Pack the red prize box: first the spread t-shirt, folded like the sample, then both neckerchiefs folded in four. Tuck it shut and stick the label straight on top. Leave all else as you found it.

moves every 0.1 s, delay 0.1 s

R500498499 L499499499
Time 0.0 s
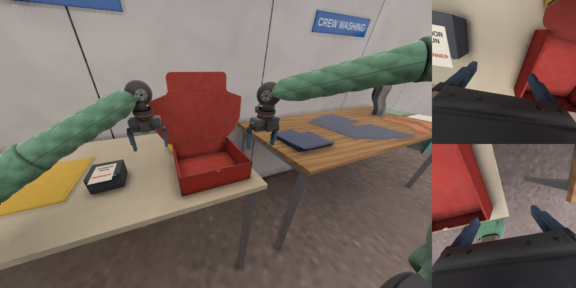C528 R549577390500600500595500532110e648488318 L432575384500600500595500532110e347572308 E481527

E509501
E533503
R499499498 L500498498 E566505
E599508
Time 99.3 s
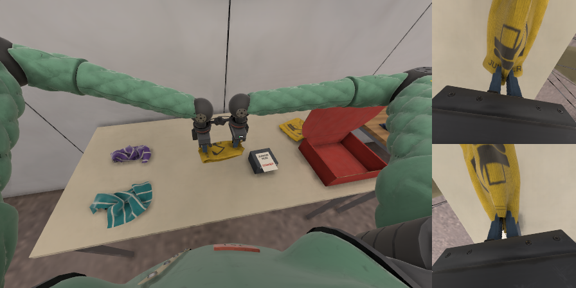C549 R522632362500600500483500599009e646553346 L487633355500600500516500401012e372532339 E491549

B498478500
B498474501
B497470501
B497467500
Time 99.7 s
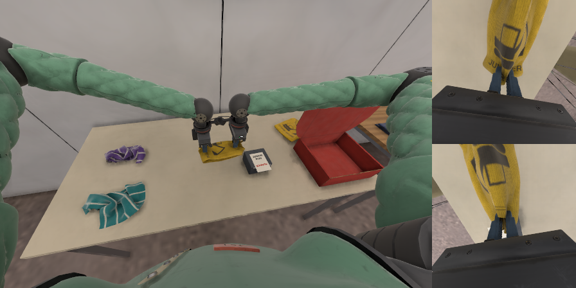C549 R522632362500600500483500599009e645553346 L487633355500600500516500401012e371532339 E491549

B497463500
B497460500
B496457500
B496454500
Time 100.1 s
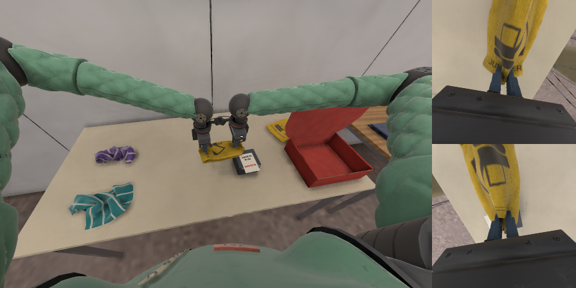C549 R522632362500600500483500599009e645553346 L487633356500600500516500401012e371532339 E491549

B496452500
B496448500
B495447501
B495445501
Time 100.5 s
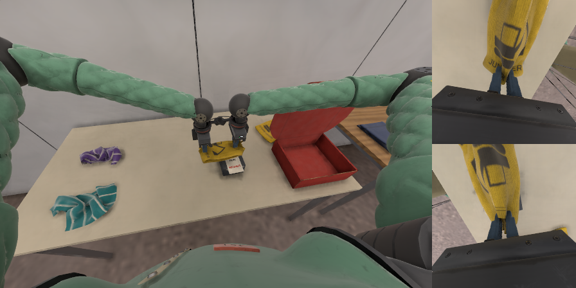C549 R522632362500600500483500599009e645553346 L487633355500600500516500401012e371532339 E491549

B495444500
B495443500
B495442500
B495441500
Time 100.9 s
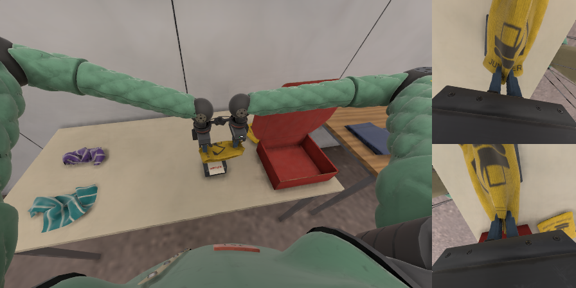C549 R522632362499600500483500599009e645553346 L487633355500600500516500401012e371532339 E491549

B495441501
B495443501
B495443500
B495442500
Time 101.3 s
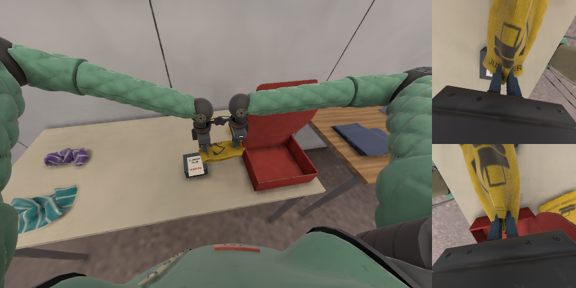C549 R522632362499600500483500599009e644553346 L486633355500600500516500401012e370532339 E491549

B495443500
B496446500
B496447501
B496450500
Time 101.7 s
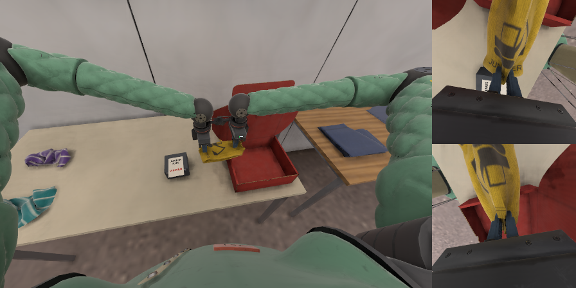C549 R522632362499600500483500599009e644553346 L487633355500600500516500401012e370532339 E491549

B496452500
B496454501
B496458501
B496460500
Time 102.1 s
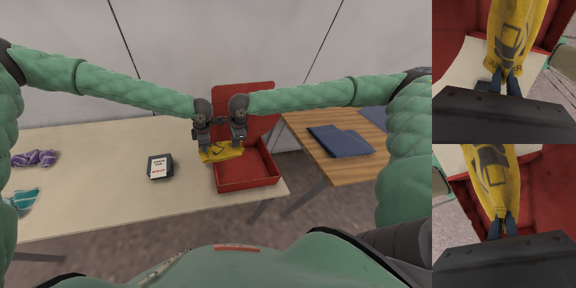C549 R521632362499600500483500599009e644553346 L486633355500600500516500401012e370532338 E491549

B497463500
B497467500
L498499499 B497470500
B498474500
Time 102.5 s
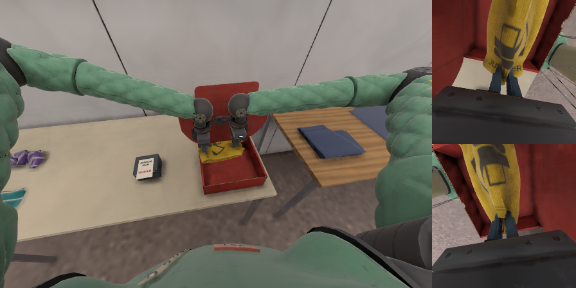C549 R521632362499600500483500599009e644553347 L486633355500600500516500401012e370532339 E491549

B499479500
B499483500
B499487500
B499491500
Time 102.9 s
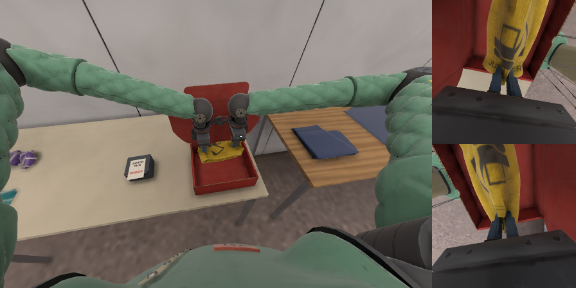C549 R521632362499600500483500599009e643553347 L486633355500600500516500401012e369532338 E491549

B499496501
hold
hold
hold
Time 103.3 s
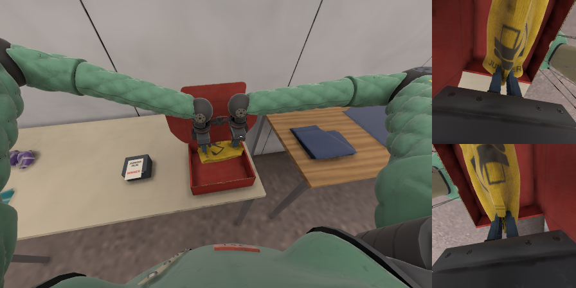C549 R521632362499600500483500599009e644553347 L486633355500600500516500401012e369532338 E491549

hold
hold
hold
hold
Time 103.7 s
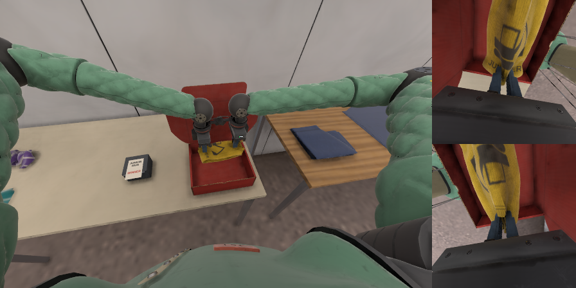C549 R522632362500600500483500599009e645553346 L487633355500600500516500401012e371532339 E491549

hold
R500502499500500499500 L500504499500500499500
R501507499500500498500 L501510499
R502512499501500498500 L502517499501501498500
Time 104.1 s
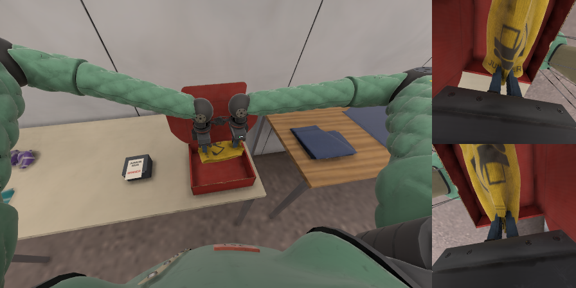C549 R522633362500600500483500599009e644554347 L487634356500600500517500401012e370533339 E491549

R503516499501500497500 L504522500501501497500
R503518499501501496500 L504525499501500496500
R503517500501501496500 L504525499501500496500e502523503
R503517499500500497500 L504525499501500496500e503522503
